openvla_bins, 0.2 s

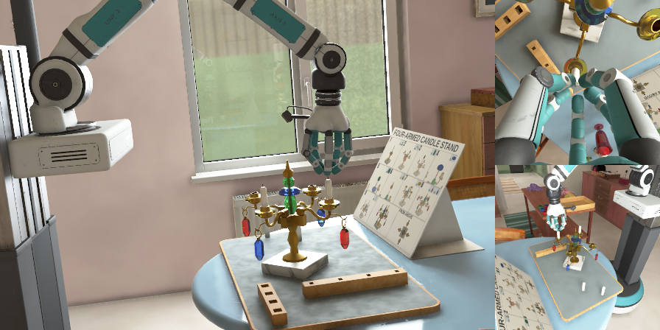R 185 7 1441, 1 98 22, 97 -7 24, 19, tips 0 -18 145, 16 -6 145, 10 14 145, -10 15 145, -17 -6 145. Base. Camera 543, -9 -98 -17

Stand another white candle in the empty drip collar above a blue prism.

125 116 141 128 128 127 37 128 127 129 130 128 129 129 129 128 127 129 129 127 128 129 128 128 128
